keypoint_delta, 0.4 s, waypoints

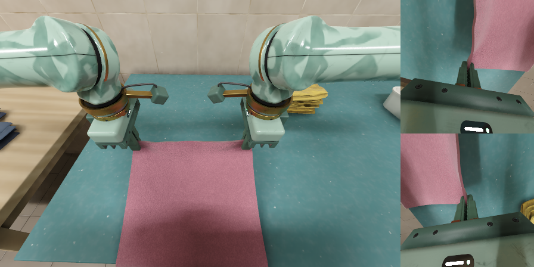R 109 294 227, -1 99 11, 0 -11 99, 3. L -152 293 224, 0 99 11, 0 11 -99, 3. Base. Head 0 49. Camera 399, 0 75 66, 100 0 0

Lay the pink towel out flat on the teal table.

R500500500499500495499499504 L500500500499500495499499504 B520504500 E500500
